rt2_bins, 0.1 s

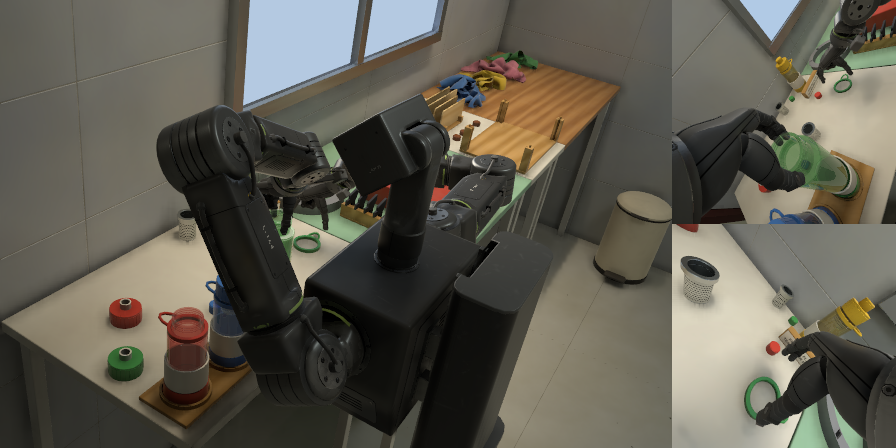R 446 -417 882, 0 0 -100, 97 25 0, 78, tips 13 -6 104, 20 84 105, 5 85 105, -8 34 55, -18 33 50. L 344 -122 1061, 0 1 -100, -87 50 0, 45, tips 13 -9 105, 20 -67 105, 6 -67 105, -8 -35 47, -18 -35 43. Base. Camera -254 817 1736, 39 -77 -51, -85 -52 13

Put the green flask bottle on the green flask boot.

0 129 125 121 128 129 126 8 128 128 128 128 128 128 128 128 128 128 128 128 128 128 128 128 128 128 128 128 128 158 128 128 128 128 128 128 128 128 128 128 128 128 128 128 128 128 128 128
